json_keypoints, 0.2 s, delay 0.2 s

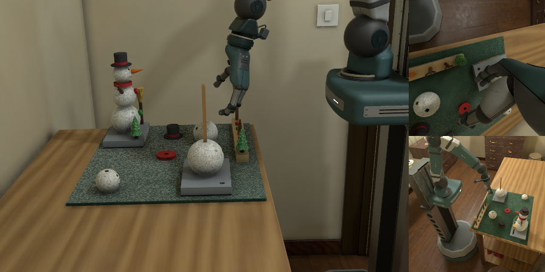R 445 109 169, 52 -44 -73, -21 77 -61, 74, tips 15 2 124, 21 92 125, 4 92 125. Base. Camera 467 1360 517, 2 -94 -34, -100 -1 -3
{"arm": {"points": [382.3, 162.1, 256.9, 454.7, 73.3, 197.7, 434.8, 145.6, 140.3], "thumb": [15.3, 2.5, 124.5], "index": [21.0, 91.5, 125.2], "middle": [4.4, 92.3, 125.4]}, "base": [0.0, 0.0, 0.000]}

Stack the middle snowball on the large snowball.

{"arm": {"points": [423.5, 89.1, 208.7, 493.2, 3.5, 141.4, 444.9, 63.1, 83.9], "thumb": [15.5, 1.3, 124.3], "index": [20.9, 92.2, 125.1], "middle": [4.5, 92.7, 125.4]}, "base": [-0.1, 0.0, 0.000]}
